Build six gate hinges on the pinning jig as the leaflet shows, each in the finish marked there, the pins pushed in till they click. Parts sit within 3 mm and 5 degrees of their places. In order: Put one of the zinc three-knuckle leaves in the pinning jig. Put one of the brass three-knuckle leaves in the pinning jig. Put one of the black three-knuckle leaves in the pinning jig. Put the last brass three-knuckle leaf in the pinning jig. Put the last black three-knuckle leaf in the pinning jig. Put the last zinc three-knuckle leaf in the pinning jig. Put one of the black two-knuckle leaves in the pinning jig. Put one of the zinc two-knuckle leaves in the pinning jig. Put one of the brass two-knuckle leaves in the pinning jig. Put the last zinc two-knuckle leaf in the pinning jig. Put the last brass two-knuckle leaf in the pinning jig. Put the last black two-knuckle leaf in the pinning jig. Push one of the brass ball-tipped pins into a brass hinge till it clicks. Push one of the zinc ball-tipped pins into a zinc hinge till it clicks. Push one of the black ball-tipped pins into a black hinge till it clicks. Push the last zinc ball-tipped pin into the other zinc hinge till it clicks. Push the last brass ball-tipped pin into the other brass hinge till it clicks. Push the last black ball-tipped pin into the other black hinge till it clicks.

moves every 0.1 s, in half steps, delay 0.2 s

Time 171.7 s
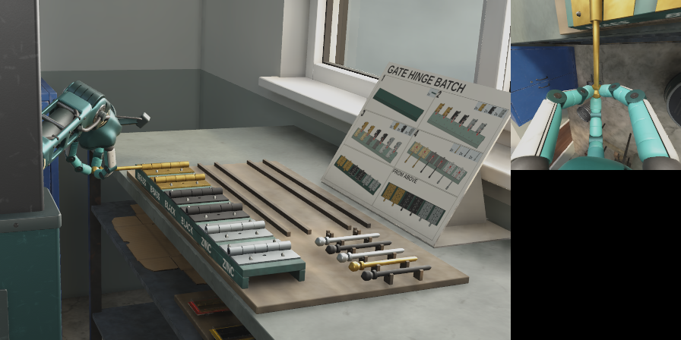C515 R424606627487586549481547414009t500488652i512507651m489506651e406577524

R521496512476500491500t501529480i467477469
R520498513476500488500t501529480i467477469
R520498513478500490500t501529480i467477469
R523498513478500490500t501529480i467477469
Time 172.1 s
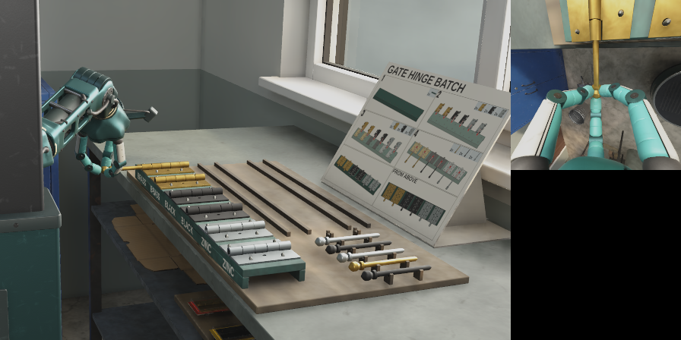C515 R429606629493593536484535408009t500488652i512507651m489506651e409574533

R526496516478500490500t501529480i467477469
R527498517479500488500t501529480i467477469
R533496519479500488500t501529480i467477469
R536498519479500488500t501529480i467477469
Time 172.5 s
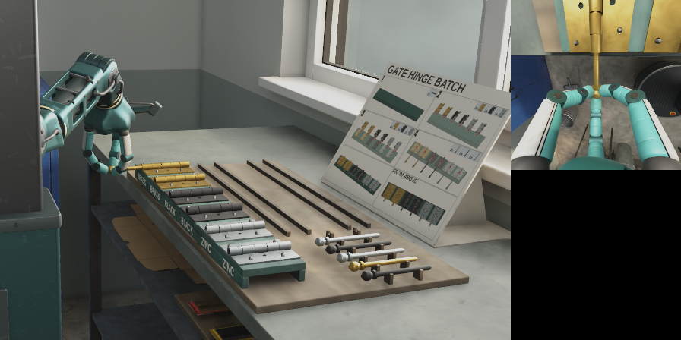C515 R432606631499598520486520403009t500489651i512507651m489506651e411569543

R535498520480502489500t501529480i467477469
R532500518485502490500t501529480i467477469
R535498518492500494500t501529480i467477469
R539498519t501529480i467477469
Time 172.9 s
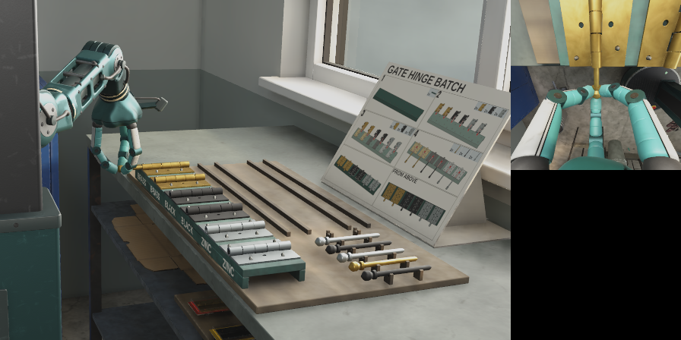C515 R436606633505600505486506401009t500489651i512507651m489506651e413562552

R540498517t501529480i467477469
R537498517t501529480i467477469
R528498513t501529480i467477469
R517498508t501528480i467477469
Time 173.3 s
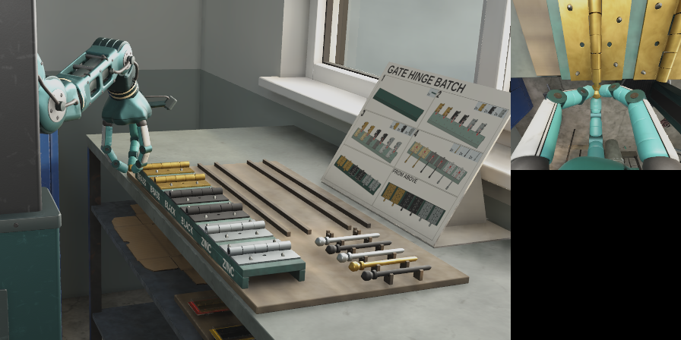C515 R441606635507600502486503401009t500489651i512507651m489506651e416559555

R509498505t500529480i466480470m534480470
R500498500
R496498499
R493498497
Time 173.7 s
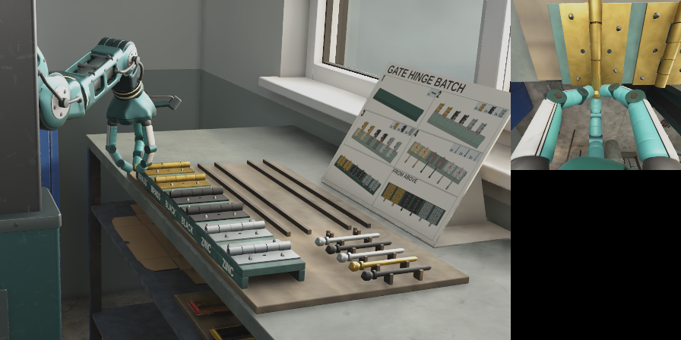C515 R442606636507600502486503401009t500489651i512507651m489506651e416559555

R493498497
hold
hold
R496500499
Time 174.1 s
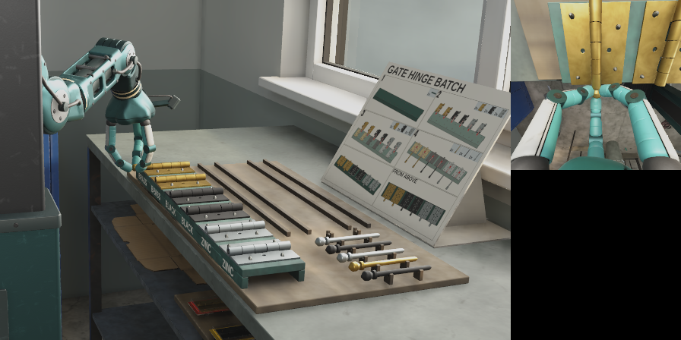C515 R442606635508600503486504401009t500488651i512507651m489506651e415560554

hold
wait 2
R498500499t500516491i481488487m519489487
R500500500t500501500i499500500m501500500
Rt500499500i501500500m499500500
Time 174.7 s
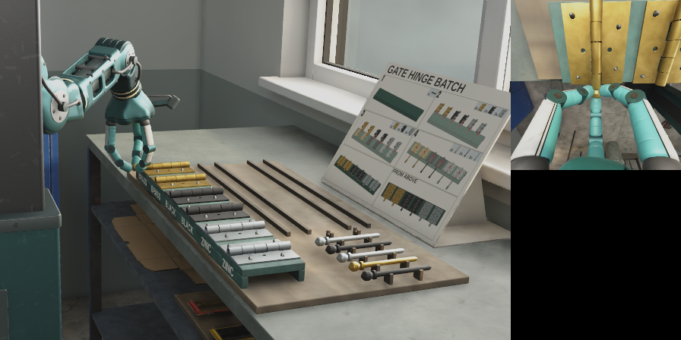C515 R442606636508600503486504401009t500488652i512507651m489506651e415560554

R500500500t500499500i501500500m499501500
Rt500499499i501500499m499501499
R500498500t500498499i501501499m498501499
R497488497t500494500i504502500m495503500
R493476497i505503500
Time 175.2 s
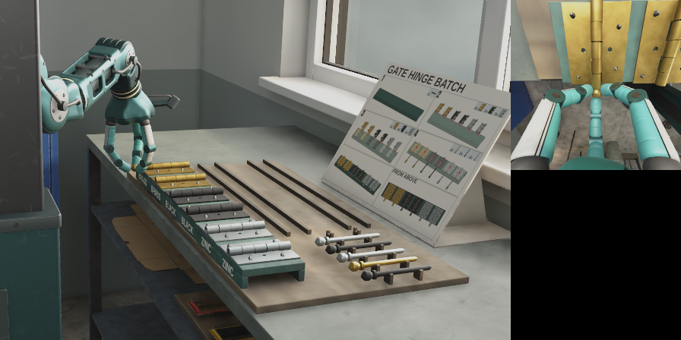C515 R442606636508600503486504401015t500485652i515509652m487508651e415560554

R494466495i503502501m497502502
R498462493i501500501
R511472486497500500500t500499500
R529488474
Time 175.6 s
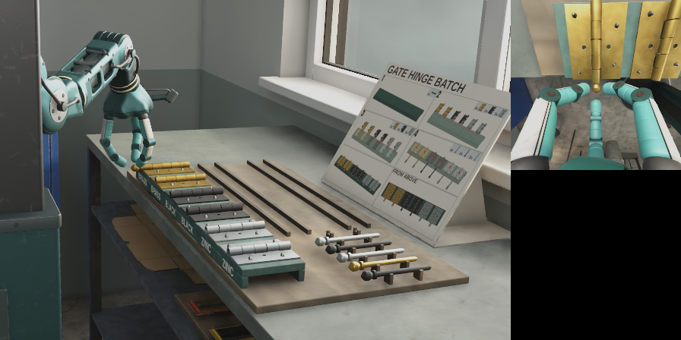C515 R441601635508600503487504401025t500480652i519511652m482510652e415560554

R548498456497500500500
R565502442497500500500
R576504431494500501500
R583504426494500501500
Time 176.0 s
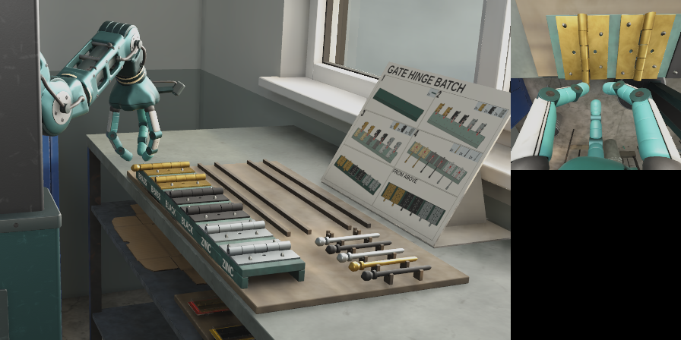C515 R448598628508600502487503401025t500479652i518511652m482510653e418562551

R584504424494500501500
R586504423494500501500
R586504423493500499500
R584504424493502499500
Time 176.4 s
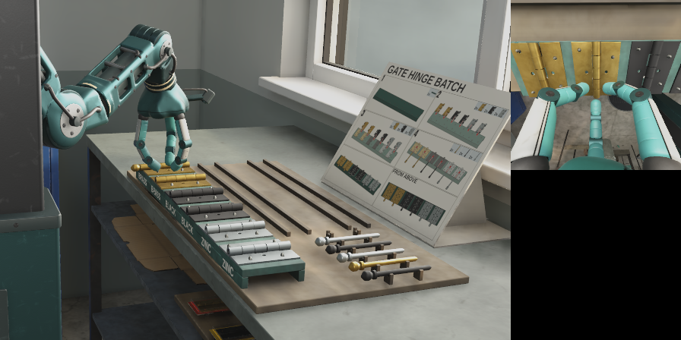C515 R462599615507600499487500401025t500479652i518511652m482510653e424564545

R584502424494502501500
R584504424494500501500
R584504424494500501500
R584504424494500501500
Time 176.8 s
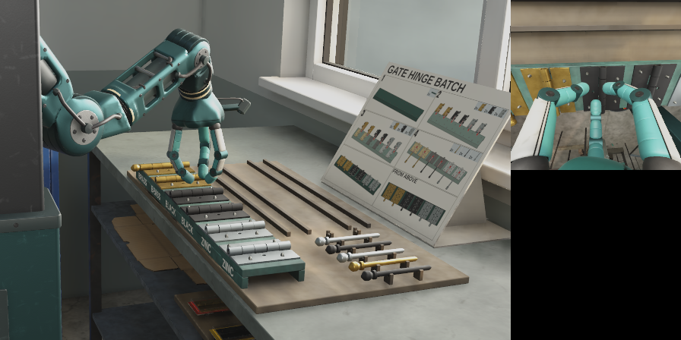C515 R482599597507600495486496401025t500479652i518511652m482510653e434564538

R584502424496500499500
R583502426494500498500
R584504424
R584504424494500501500
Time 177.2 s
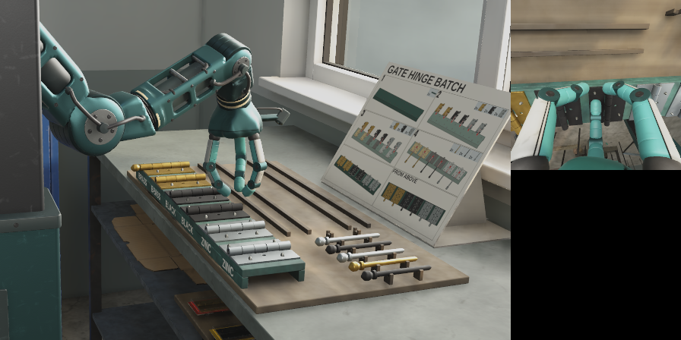C515 R497600584507599492486493401025t500479652i518511652m482510653e441562534

R584504424494502501500
R584502424493502499500
R578502429
R567502439496500499500
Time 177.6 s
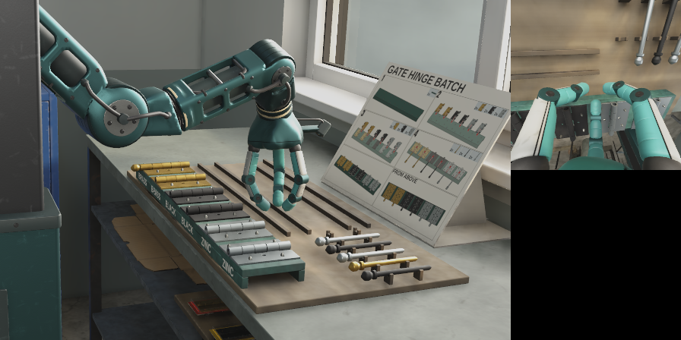C515 R514601568506599488486489402025t500479652i518511652m482510653e451556529

R549502455
R531500471
R513500487
hold
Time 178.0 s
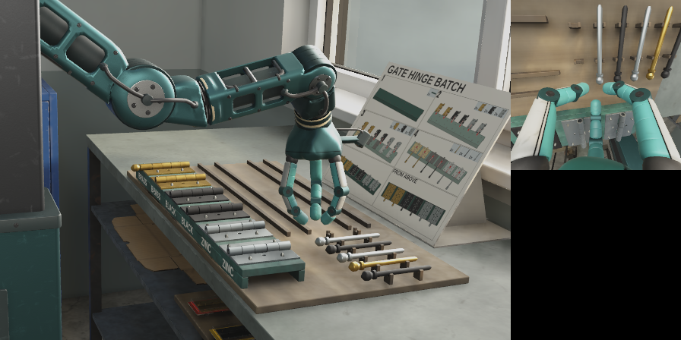C515 R529602555506599485485486402025t500479652i518511652m482510653e460548524

hold
hold
R500500500
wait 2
R500508500499498502500
R500520500497498500500
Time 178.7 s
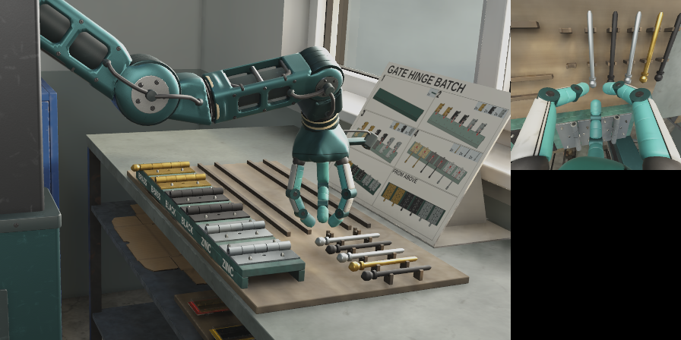C515 R530602554507599485485486402025t500479652i518511652m482510653e462547524

R500532500497496500500
R498540499
R500534500
R500526500
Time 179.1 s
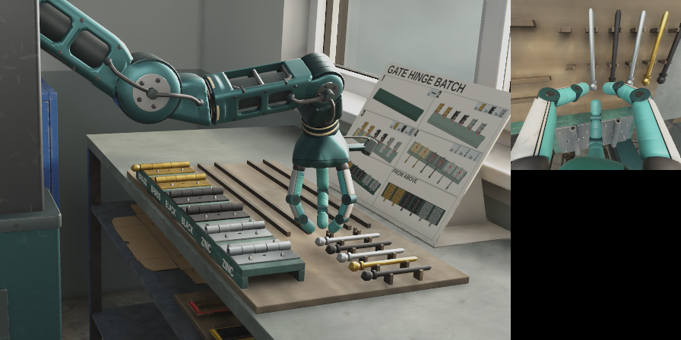C515 R530606554506598483487484402025t500479652i518511652m482510653e462546524

R500512500
hold
hold
hold
